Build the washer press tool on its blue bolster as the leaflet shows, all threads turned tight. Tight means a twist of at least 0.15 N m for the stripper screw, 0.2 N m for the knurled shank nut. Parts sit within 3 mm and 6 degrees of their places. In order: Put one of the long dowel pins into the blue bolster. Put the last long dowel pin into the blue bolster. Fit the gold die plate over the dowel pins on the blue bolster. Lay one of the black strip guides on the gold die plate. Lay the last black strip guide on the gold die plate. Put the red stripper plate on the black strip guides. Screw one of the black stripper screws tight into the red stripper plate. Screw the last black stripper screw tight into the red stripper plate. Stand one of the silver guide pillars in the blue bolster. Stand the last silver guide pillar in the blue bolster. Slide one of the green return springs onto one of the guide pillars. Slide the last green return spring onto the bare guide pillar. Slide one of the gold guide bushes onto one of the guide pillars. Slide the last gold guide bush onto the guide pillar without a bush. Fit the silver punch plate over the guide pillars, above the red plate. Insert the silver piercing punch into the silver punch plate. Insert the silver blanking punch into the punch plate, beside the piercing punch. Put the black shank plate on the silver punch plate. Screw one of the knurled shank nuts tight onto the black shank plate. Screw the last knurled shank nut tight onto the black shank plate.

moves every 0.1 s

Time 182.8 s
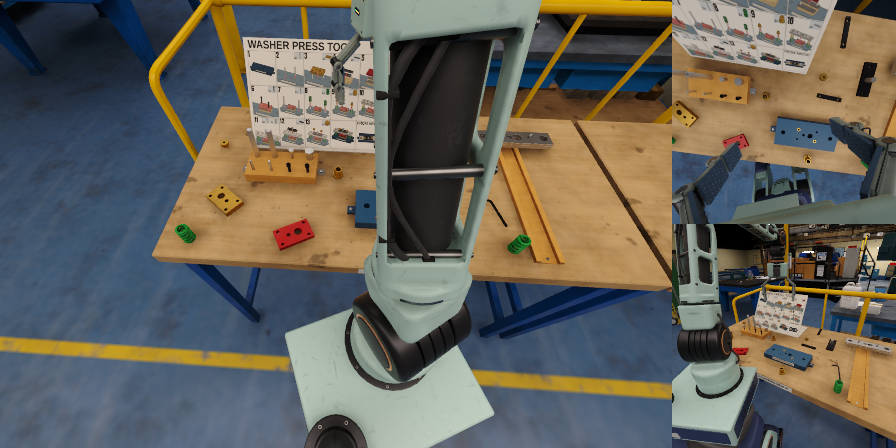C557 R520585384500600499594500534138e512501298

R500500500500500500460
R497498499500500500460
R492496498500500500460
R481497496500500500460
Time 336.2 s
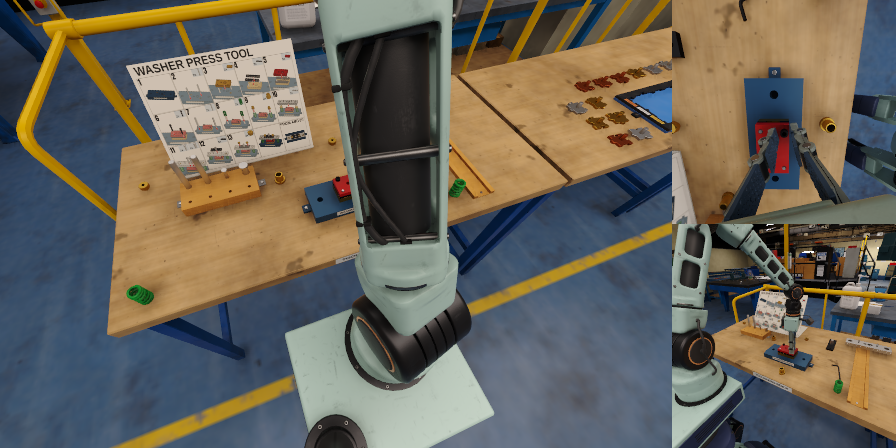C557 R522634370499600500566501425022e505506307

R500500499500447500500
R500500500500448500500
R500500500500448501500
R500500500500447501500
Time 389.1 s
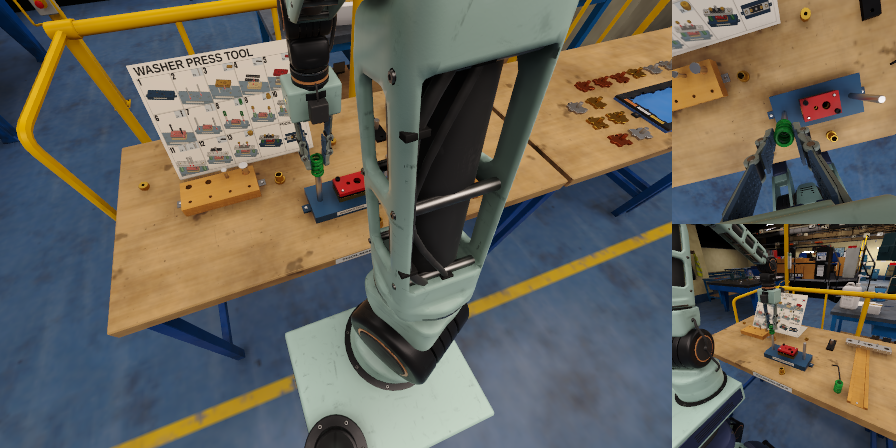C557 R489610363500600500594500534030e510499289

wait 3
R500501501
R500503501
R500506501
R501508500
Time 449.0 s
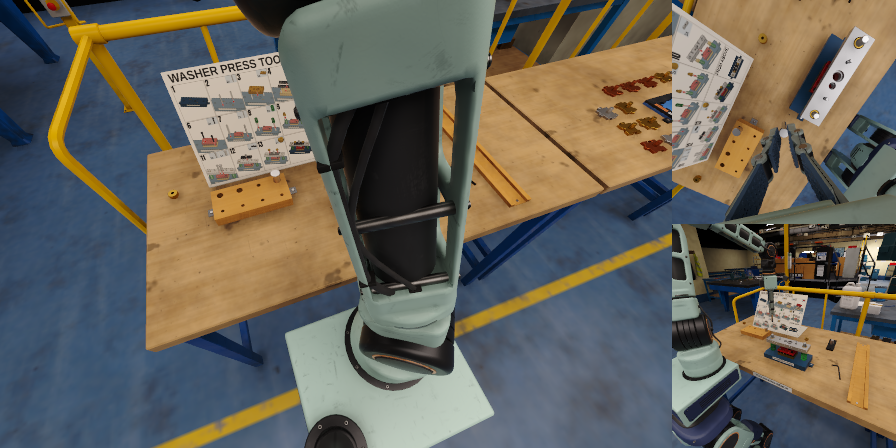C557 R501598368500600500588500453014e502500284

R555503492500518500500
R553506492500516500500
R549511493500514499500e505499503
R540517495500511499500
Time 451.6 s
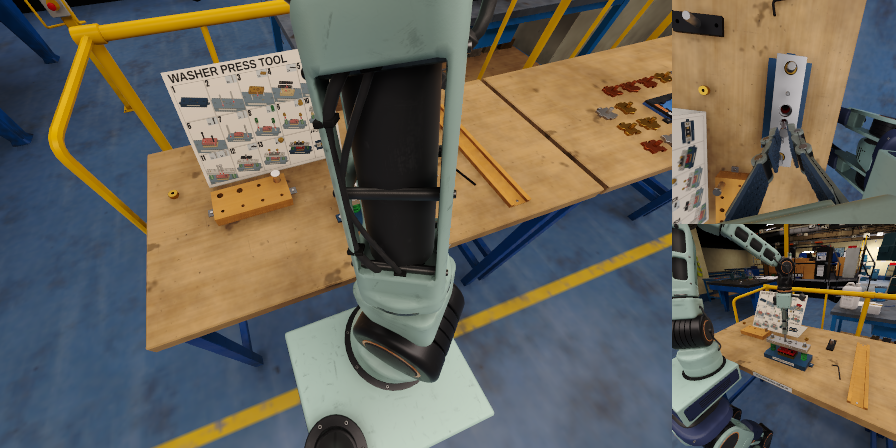C557 R532613363500600499567499426014e503501292

R501504500
R500504500
R500505500
R500505500
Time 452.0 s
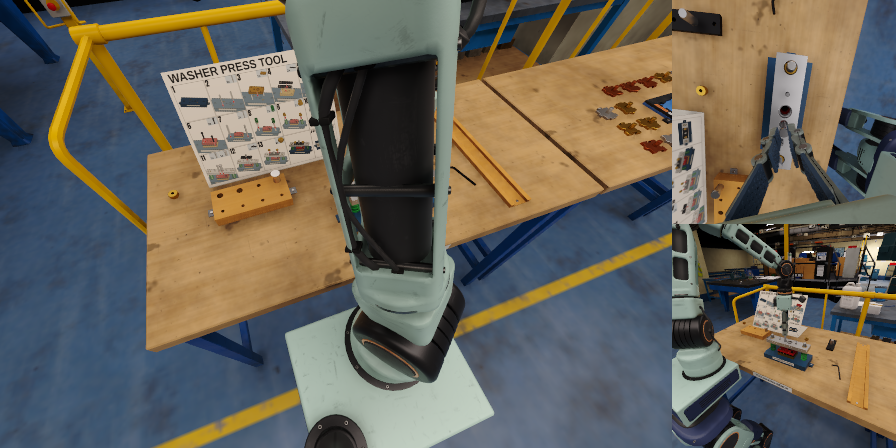C557 R532615363500600499567499426014e502502294

R500505500
R500505500
R500505500
R500505500
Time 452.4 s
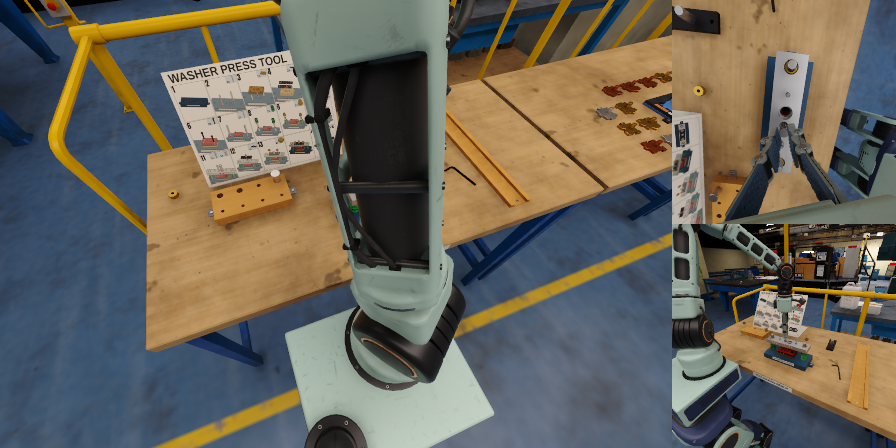C557 R532617363500600499567499426014e501502295

R500505500
R500505500
R500505500
R500505500
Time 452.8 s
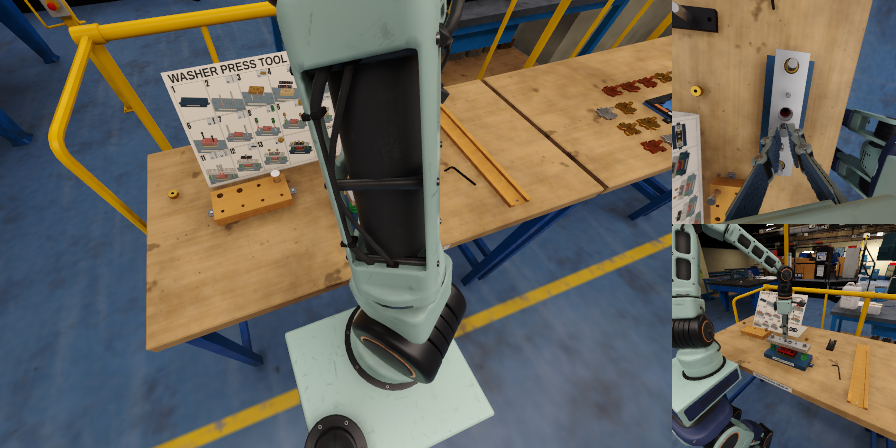C557 R532620363500600499567499426014e500503296

R500505500
R500505500
R500505500
R500505500
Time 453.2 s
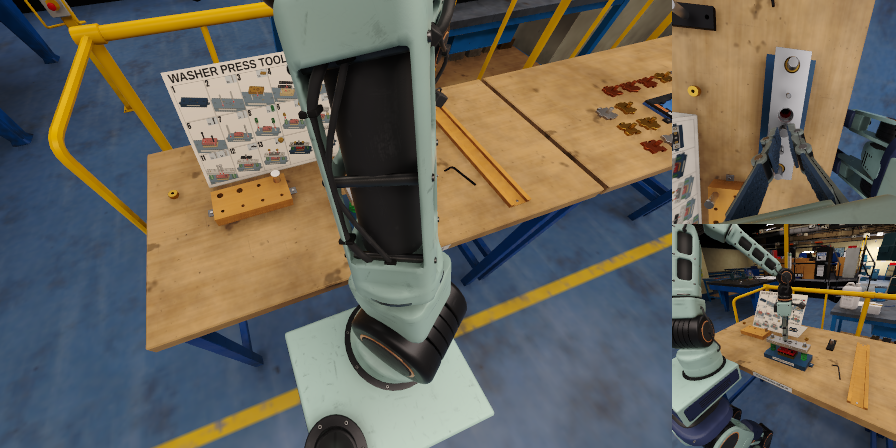C557 R532622363500600499567499426014e500503298

R500505500
R500505500
R500505500
R500504500
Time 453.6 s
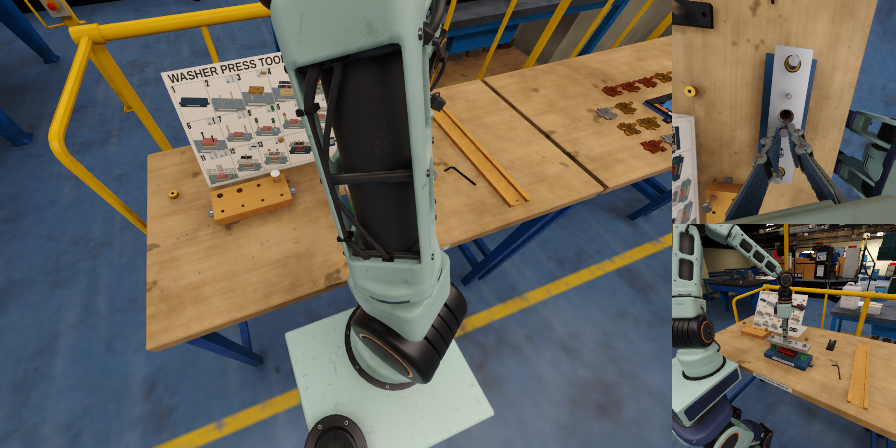C557 R532624363500600499567499426014e499504299

R500502500
hold
hold
R500500500500500500510
hold
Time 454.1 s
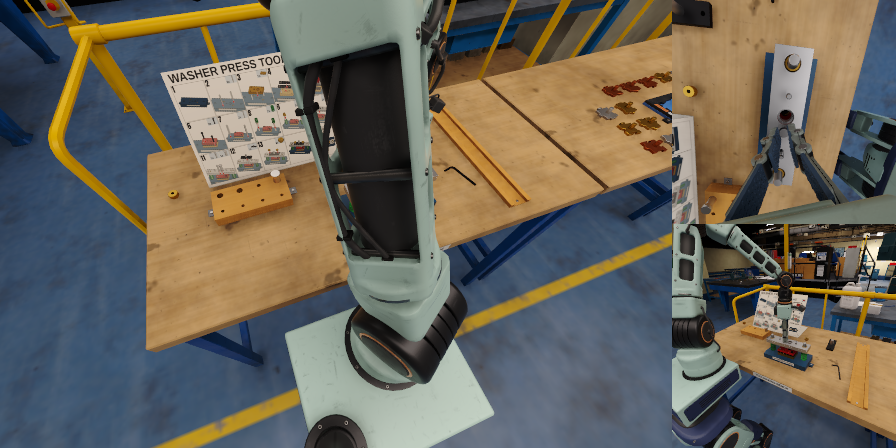C557 R532625363500600499567499426015e499504300

hold
hold
hold
hold
R500494500
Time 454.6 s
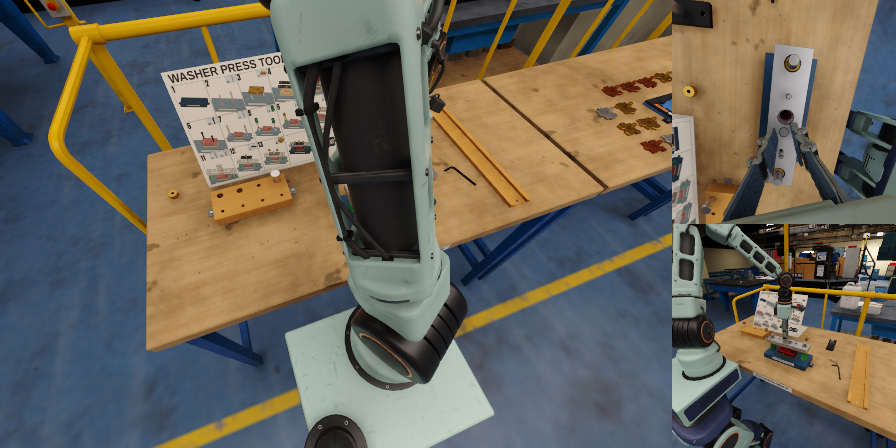C557 R532625363500600499567499426024e499504300

R498486500500499500524
R488476502500495500500
R477471505500490500500e503494481
R464476509500485500500
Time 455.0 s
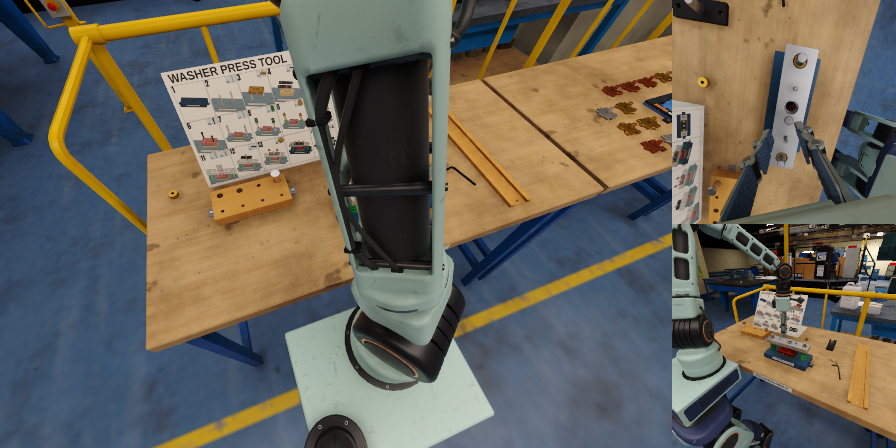C557 R527615364500600499573500432046e501502293

R453484511500482500500
R448491513500480500500
R447496513500477500500
R447499513500476500500
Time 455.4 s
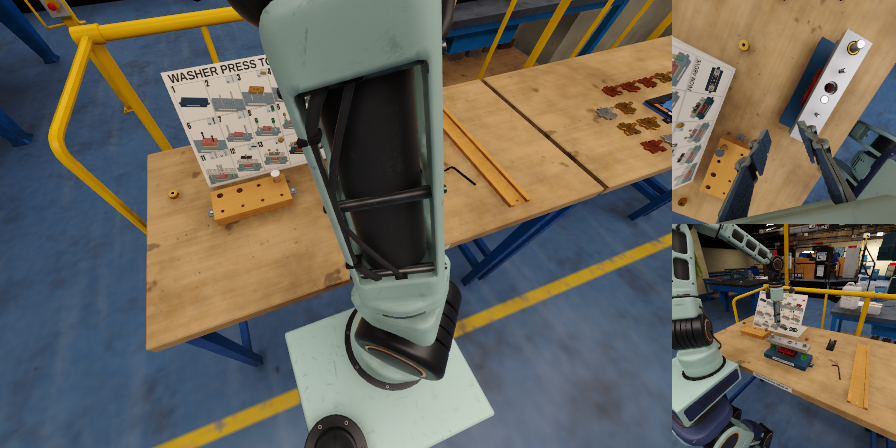C557 R506610370501600499590499457048e497502291

R447500512500476501500
R447500513500475501500
R448502513500475501500
R447505513500476501500e477514511
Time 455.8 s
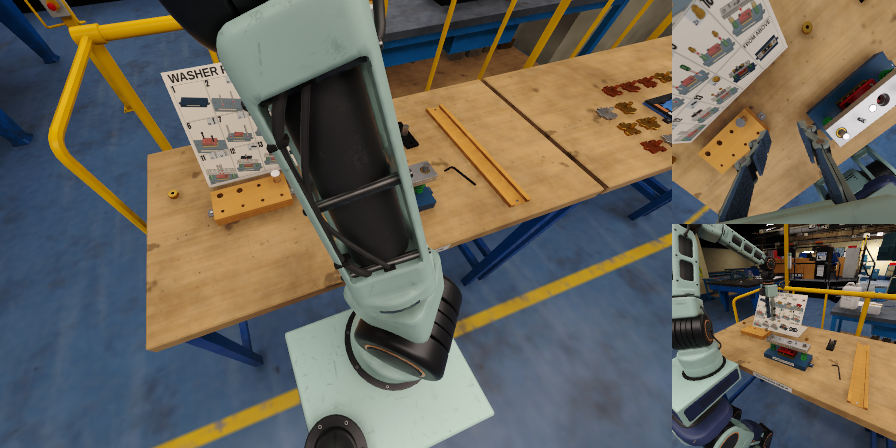C557 R483611375501600499600499493048e489506295

R449510512500477501500e475516512
R453518511500479501500
R460526510501482501500
R472531507501486501500
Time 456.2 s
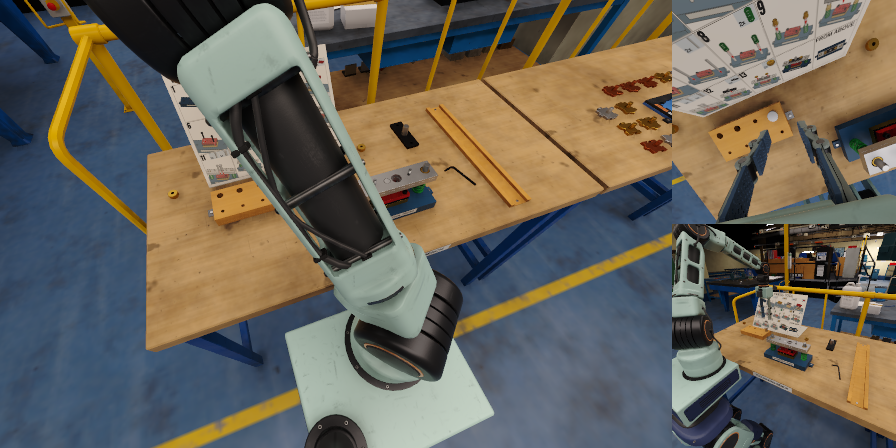C557 R462618380501600499597499524048e478514301

R483532504501490501500
R493526503501494501500
R499519501501497500500
R501511500
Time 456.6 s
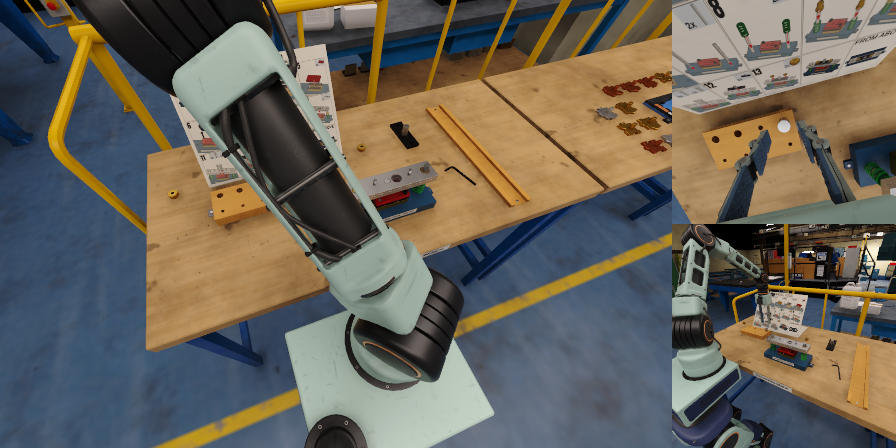C557 R458629381501600500594499535048e474518305

R500506499
hold
hold
hold
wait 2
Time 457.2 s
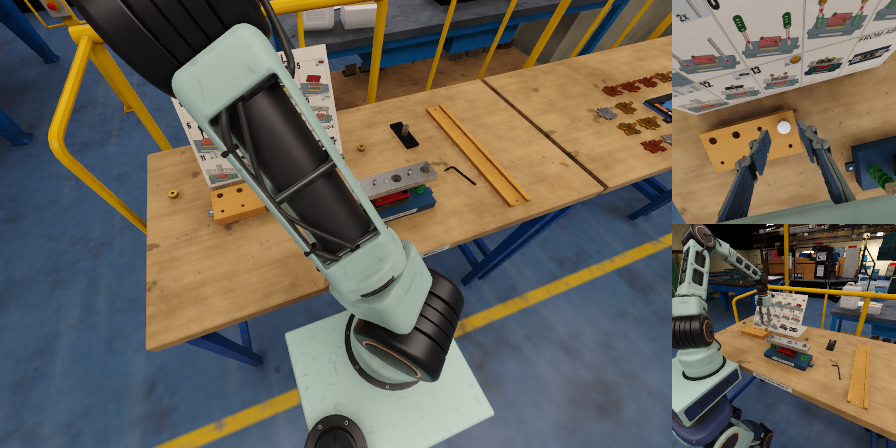C557 R458631381501600500594499535048e474519305

R500504500499500500500
R501508500499500501500
R501513501
R500515500
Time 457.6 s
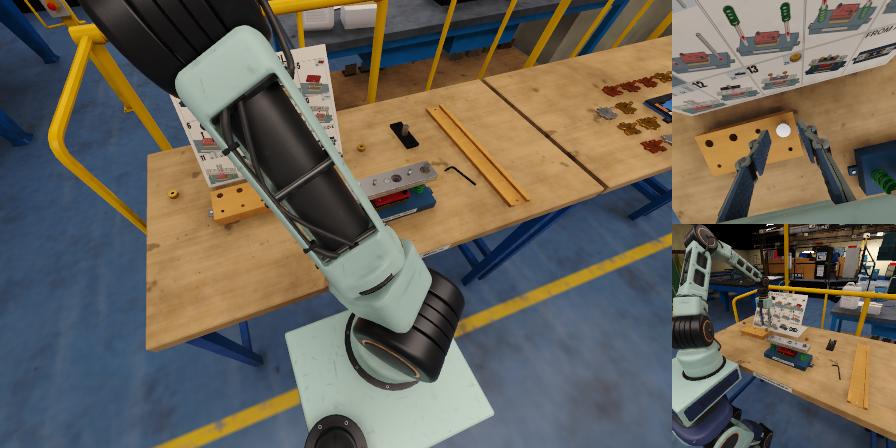C557 R458635381500600499594500535048e473520307

R499511500
R500506500
hold
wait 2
R500500500500500500468
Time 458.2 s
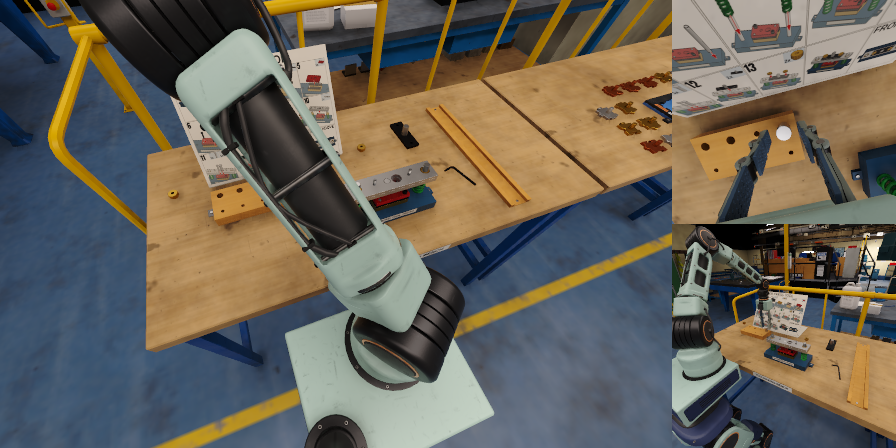C557 R458637381500600499594501535048e473521308

hold
hold
hold
hold
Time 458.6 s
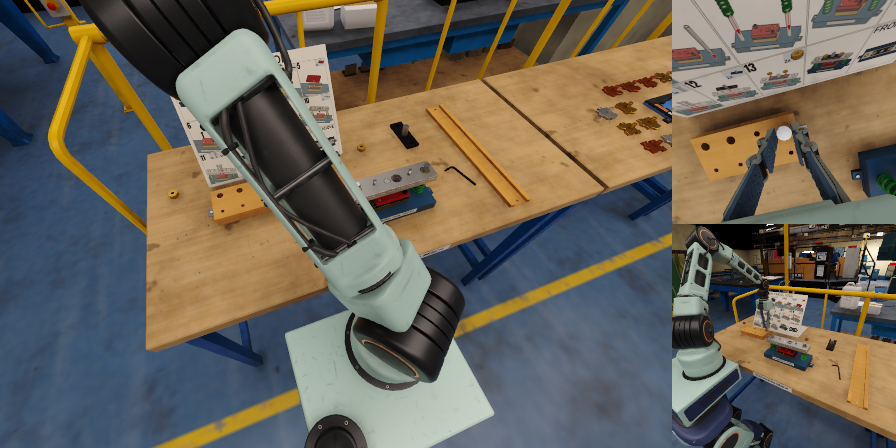C557 R458637381500600499594501535025e473521308

hold
hold
hold
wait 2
R500493500
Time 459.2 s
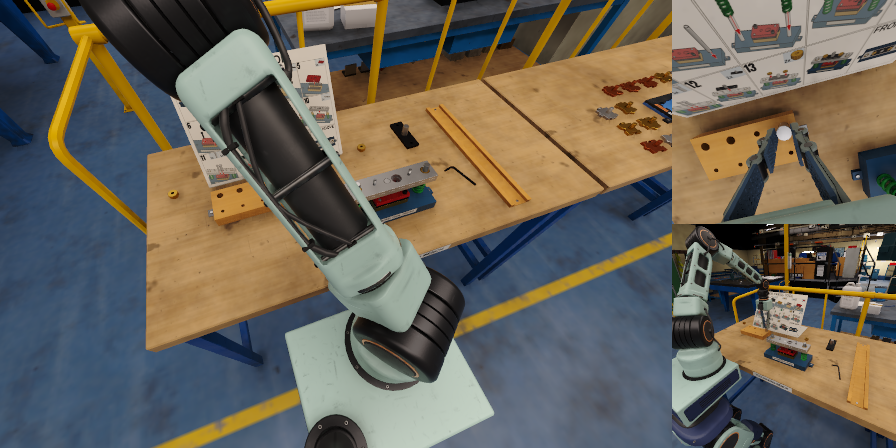C557 R458637381500600499594500535025e473521308

R500484500
R501470500500502500500
R502458499500505500500e508487485
R508450498500509500500
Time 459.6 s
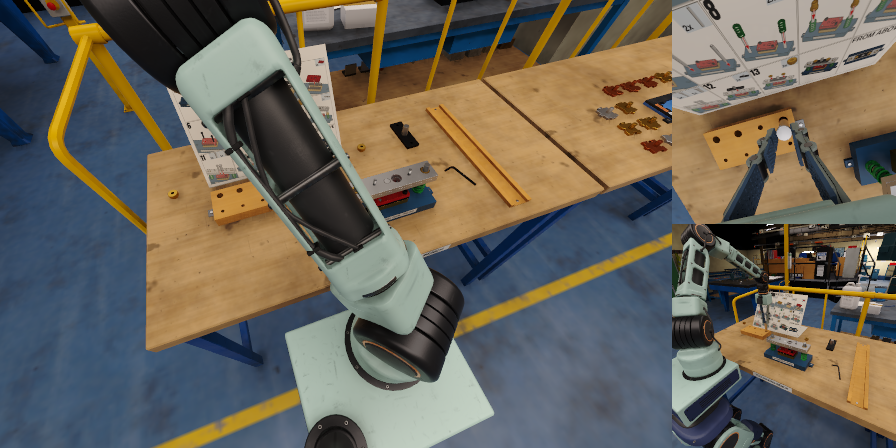C557 R459625381500600499595500531025e476517304

R516449496500513500500
R528453495500516500500
R538461493500519500500
R546474491499521500500
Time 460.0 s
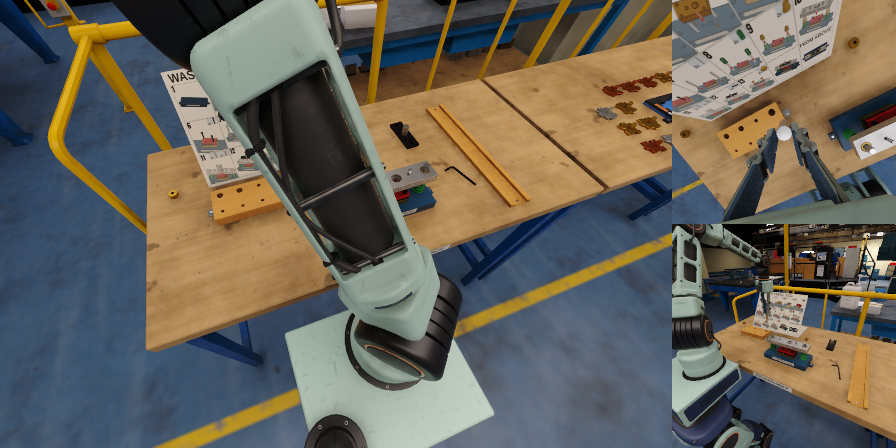C557 R470606379499600500600501508025e485508296

R552484490499522499500e521487487
R554492490500522499500e519489488
R554497489500523499500
R555499490499523500500
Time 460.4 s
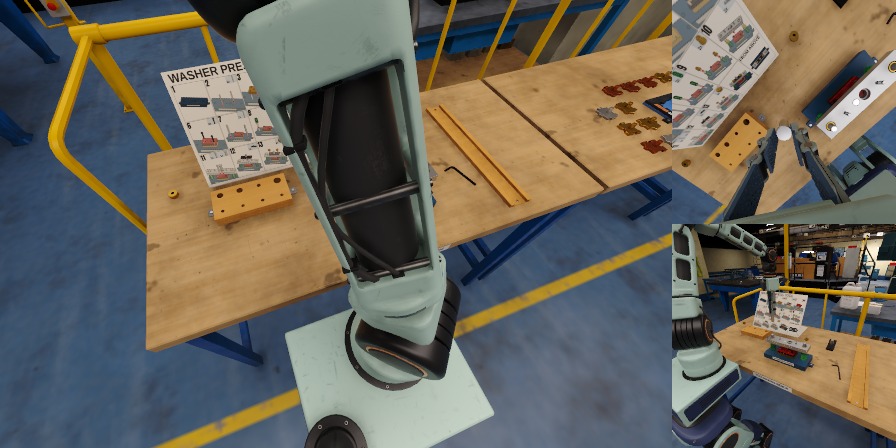C557 R493601374500600500597500474025e495503291

R555500490499522500500
R556501489500522499500
R556501489500521499500
R554503489500519499500
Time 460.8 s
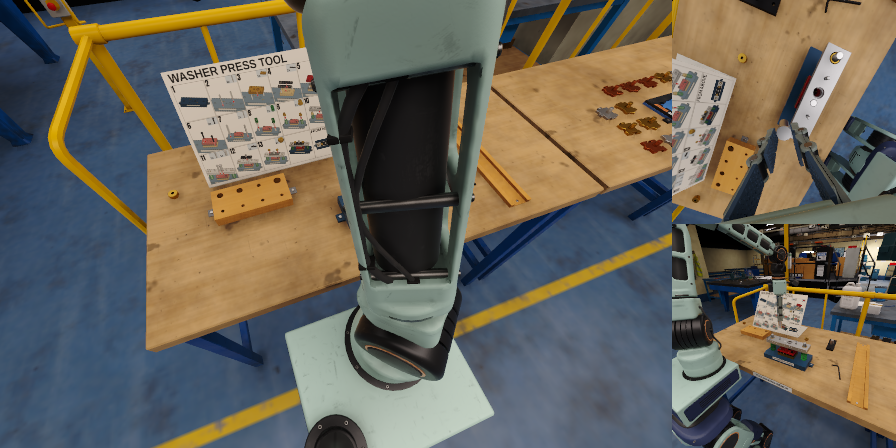C557 R517601370499600500583501444025e505500289

R552506491500517499500e507499502
R543510492500513499500e501501507
R535514493500509500500e498503511
R521515496500505499500e495504512
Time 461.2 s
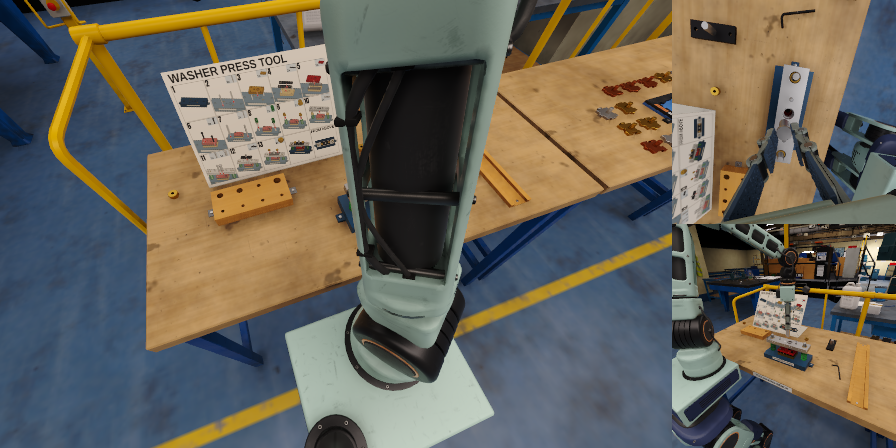C557 R536606366499600500570501429025e506500291

R509515498500503499500
R502511500
R500505501
R500501500500500500500
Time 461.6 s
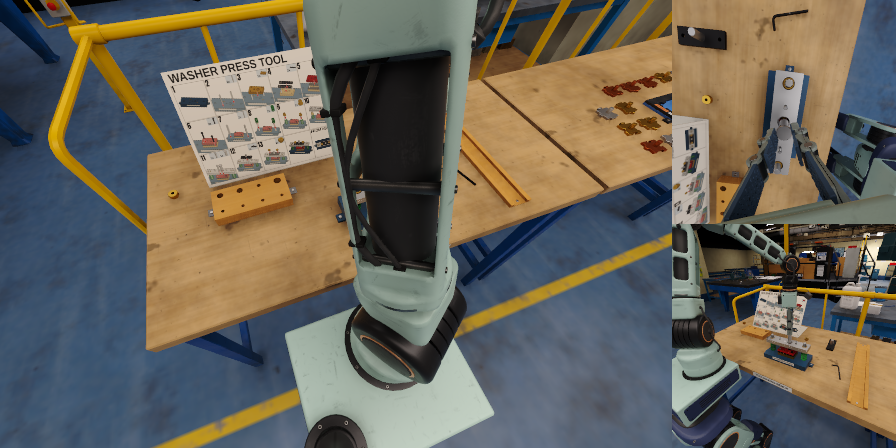C557 R538611365500600500568500427025e505501294

hold
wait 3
R500500500
R499501501
R499502501499500500500
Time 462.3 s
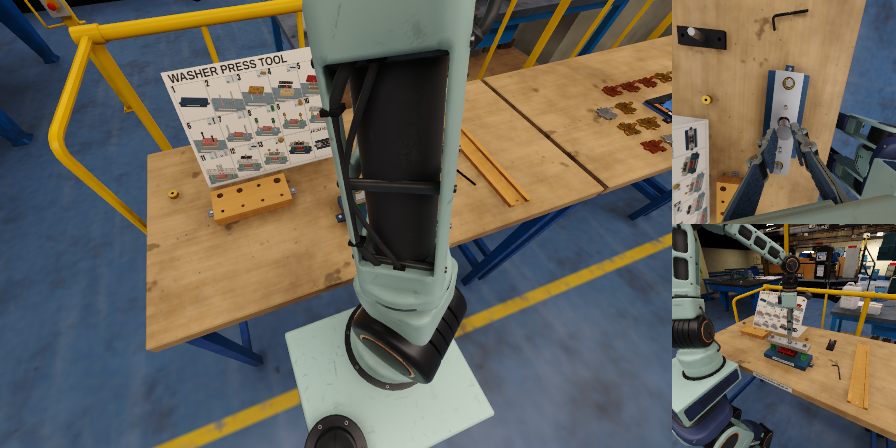C557 R538611365500600500568500427025e504501295

R499502501
R499502501
R500502500
R500503500
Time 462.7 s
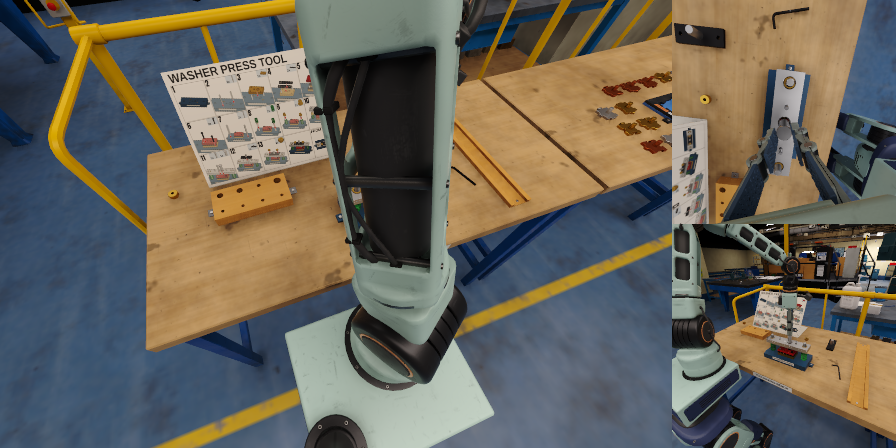C557 R538612366500600499568499427025e503502296

R500503500
R500503500
R500504499
R500504499
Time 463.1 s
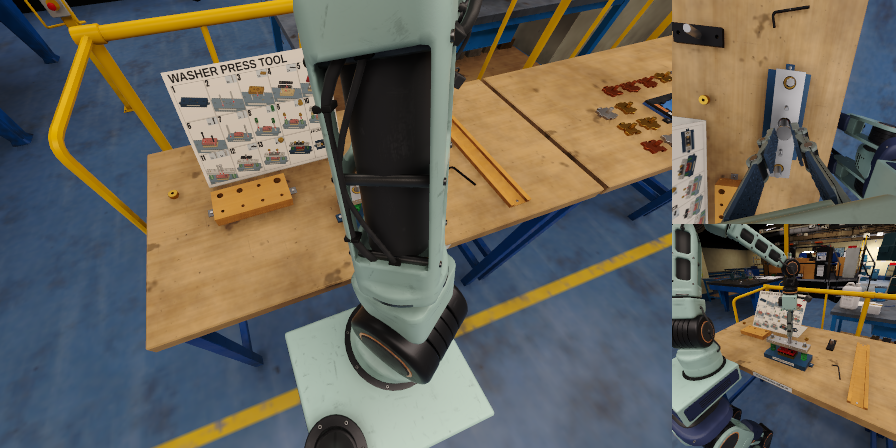C557 R538614366500600499568500427025e503502297

R500504500
R500504501
R500505500
R500505500
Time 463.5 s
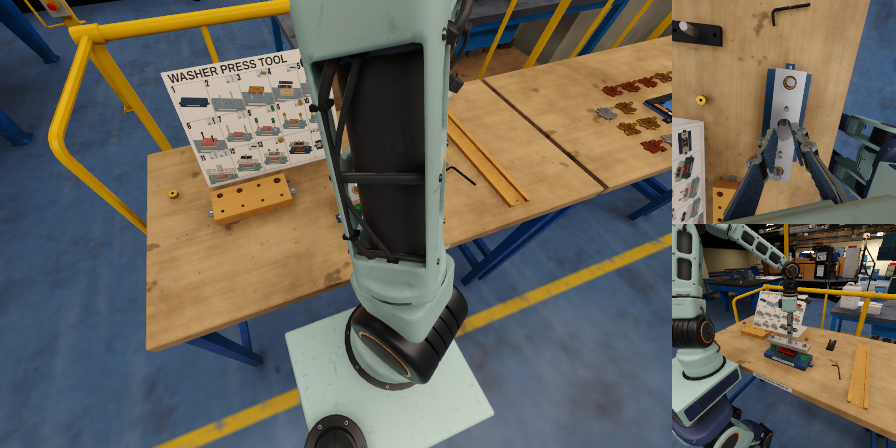C557 R538616366500600499568499427025e502503298

R500505500
R500505500
R500505500
R500504499
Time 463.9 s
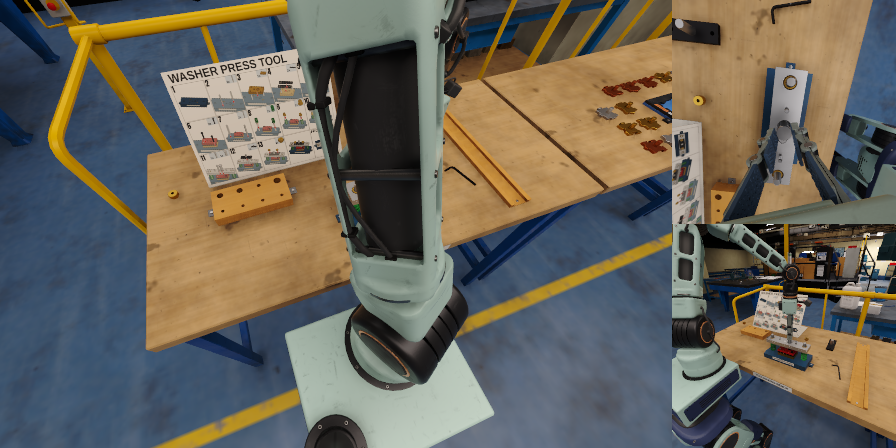C557 R538618366500600499568500427025e502504300

R500504500
R500505500
R500505500
R500504500
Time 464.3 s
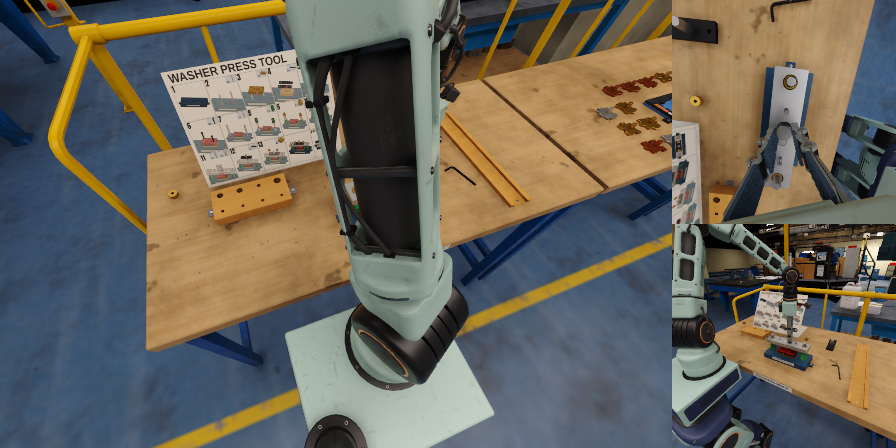C557 R538621365500600499568500426025e501504301

R500504500
R500505500
R500505500
R500505500
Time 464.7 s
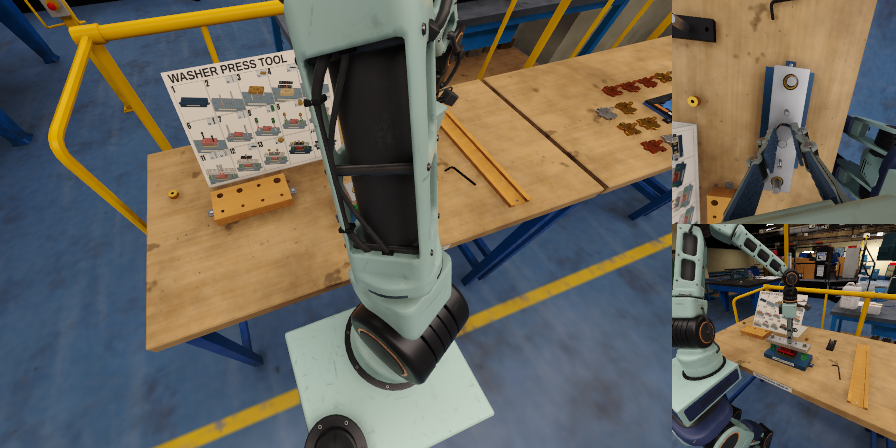C557 R538623366500600499568500427025e501505302

R500505500
R500504500
hold
hold
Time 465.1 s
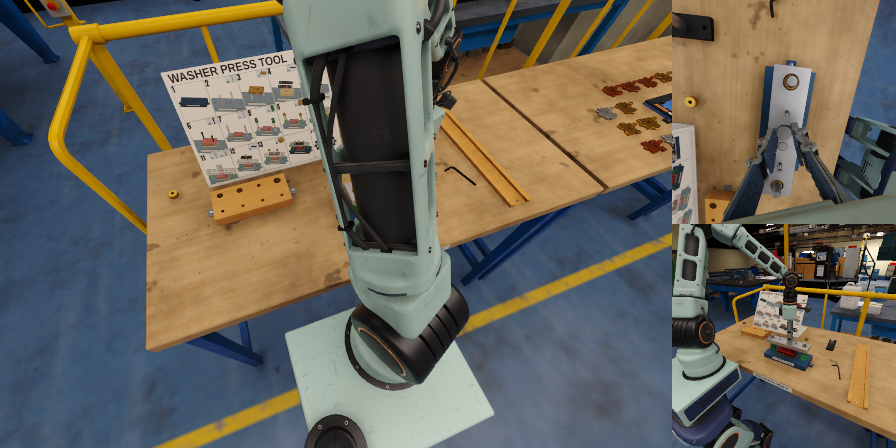C557 R538624366500600499568500427025e500505304

hold
R500500500500500500510
R500500500500500500509
hold
hold
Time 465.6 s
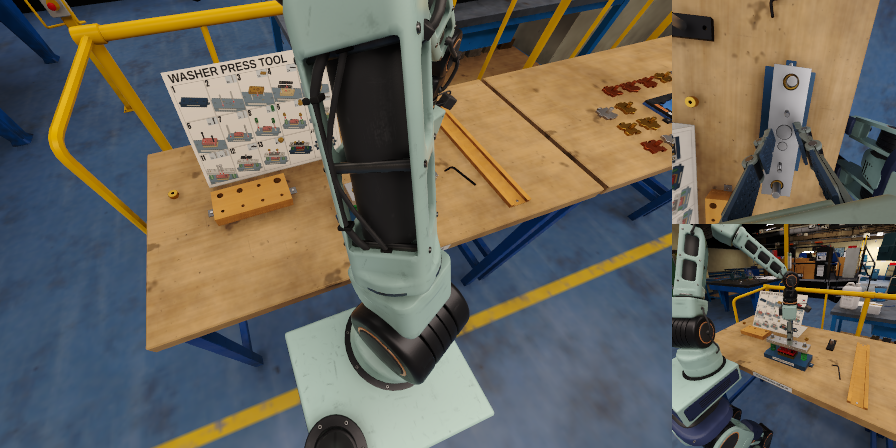C557 R538624366500600499568500427034e500505304

hold
hold
R500494500
R501486501500499500536
R503477509500496500500
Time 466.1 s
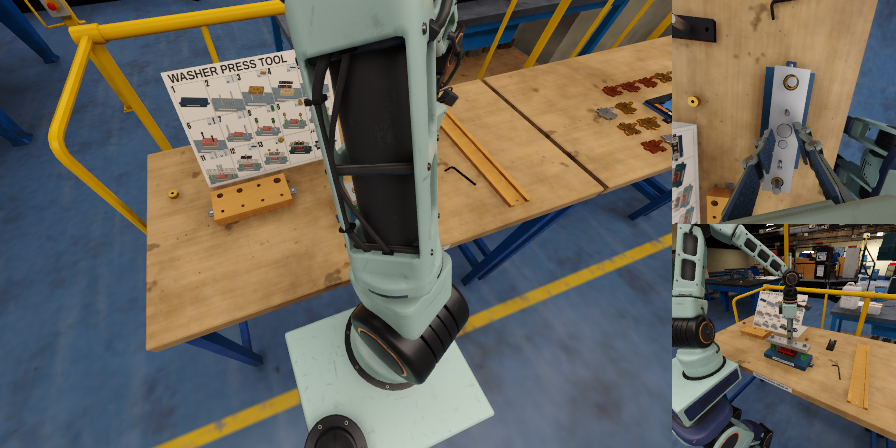C557 R538622366500600499568500427034e501504302

R506471521500492500500
R510475535500487500500
R512484544500484500500
R513492550500482500500
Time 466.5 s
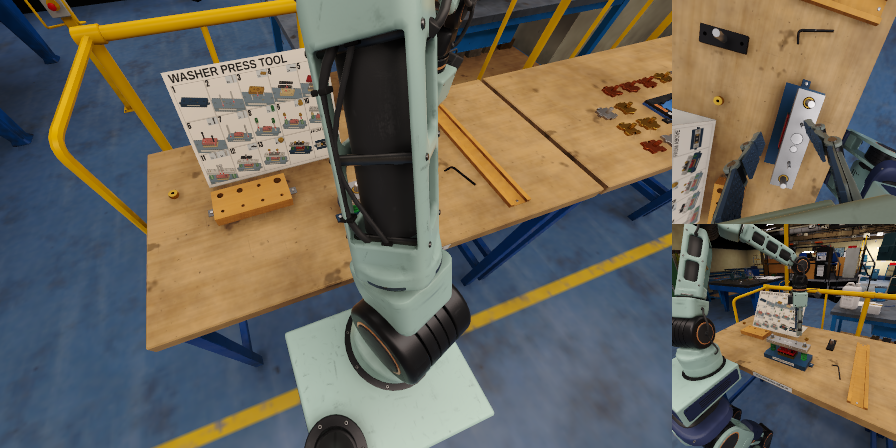C557 R542611380500600499580500440070e503507309

R514496551500481500500e504525544
R514498551500479500500e509527543
R514500551501478500500e515527541
R514502551501477501500e519528538
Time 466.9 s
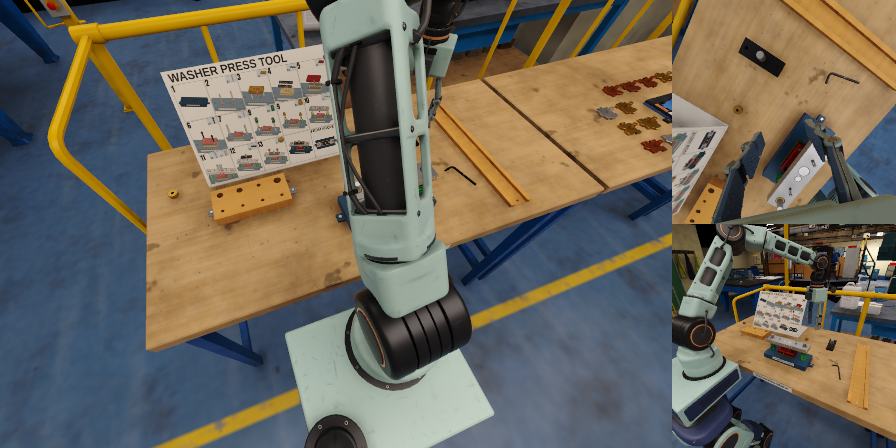C557 R548610402500600498594499467070e506519328

R514503550501477500500
R513508549501478500500
R512514548502478500500
R512525544502479500500
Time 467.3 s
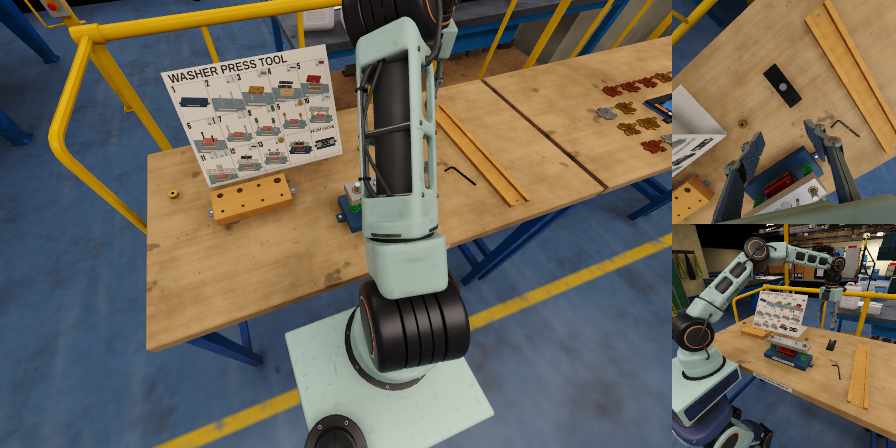C557 R554613423500600498600500501070e517535345

R510534538501480500500
R508541529501482500500
R506544520502484500500
R503542512502487500500
